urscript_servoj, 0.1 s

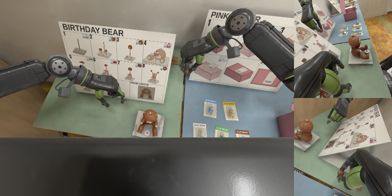R joints 48 48 -49 104 90 -78 -33, 414 -161 143, -14 -3 -99, 18 98 -5, 2, tips 15 35 124, 16 58 125, 7 45 63, -10 43 56, -22 41 51. L joints 50 63 -75 120 101 -50 -29, 291 127 99, -32 -15 -94, -24 97 -7, 28, tips 15 -17 124, 15 -77 125, 6 -44 75, -10 -40 66, -21 -39 60. Torso joints 467. Base. Head 0 66. Camera 82 0 613, 41 0 -91, 0 -100 0
servoj([0.8361, 0.8421, -0.8562, 1.8221, 1.5786, -1.3651, -0.5846]) # right
rq_move(251) # right
set_thumb([0.015, 0.035, 0.124]) # right
set_index([0.016, 0.058, 0.125]) # right
set_middle([0.007, 0.045, 0.063]) # right
set_ring([-0.010, 0.043, 0.056]) # right
set_little([-0.022, 0.041, 0.051]) # right
servoj([0.8806, 1.0933, -1.3170, 2.0973, 1.7704, -0.8807, -0.5033]) # left
rq_move(180) # left
set_thumb([0.015, -0.017, 0.124]) # left
set_index([0.015, -0.077, 0.125]) # left
set_middle([0.006, -0.044, 0.075]) # left
set_ring([-0.010, -0.040, 0.066]) # left
set_little([-0.021, -0.039, 0.060]) # left
set_torso([0.467])
set_base([0.000, 0.000, 0.0000])
set_head([0.0000, 1.1497])

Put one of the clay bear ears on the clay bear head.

servoj([0.7977, 0.8680, -0.8431, 1.9067, 1.6466, -1.3837, -0.7571]) # right
rq_move(255) # right
set_thumb([0.016, 0.047, 0.120]) # right
set_index([0.018, 0.047, 0.121]) # right
set_middle([0.007, 0.045, 0.064]) # right
set_ring([-0.011, 0.043, 0.056]) # right
set_little([-0.021, 0.041, 0.051]) # right
set_middle([0.006, -0.044, 0.074]) # left
set_little([-0.021, -0.039, 0.061]) # left
set_base([0.000, 0.000, 0.0002])
